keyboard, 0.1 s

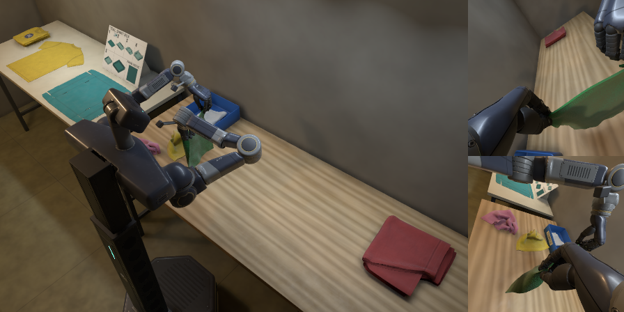R -294 1202 1375, 0 100 1, -18 -1 98, 0, tips 15 45 123, 24 57 127, 4 41 122, -13 47 122, -28 49 110. L -220 1202 1572, 0 100 -1, -93 0 36, 0, tips 14 -41 125, 20 -52 126, 4 -52 125, -12 -47 122, -28 -49 109. Base. Camera 2305, -4 69 72, 100 6 0

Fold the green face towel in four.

R> a1 s1 e3
